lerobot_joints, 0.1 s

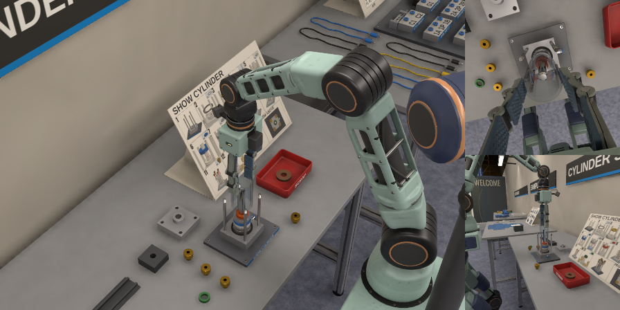R joints -19 19 -32 110 11 54 -16, 459 -68 217, -1 -1 -100, -5 -100 1, 55. Torso joints 371. Camera -104 858 1289, 40 -62 -67, -85 -53 -1
{"j1.pos": -18.7, "j2.pos": 19.2, "j3.pos": -32.3, "j4.pos": 110.4, "j5.pos": 11.5, "j6.pos": 54.1, "j7.pos": -16.0, "grip.pos": 40, "t1.pos": 371.1}

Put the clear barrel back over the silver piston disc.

{"j1.pos": -17.4, "j2.pos": 22.0, "j3.pos": -30.9, "j4.pos": 112.6, "j5.pos": 13.6, "j6.pos": 49.2, "j7.pos": -17.7, "grip.pos": 33, "t1.pos": 371.2}
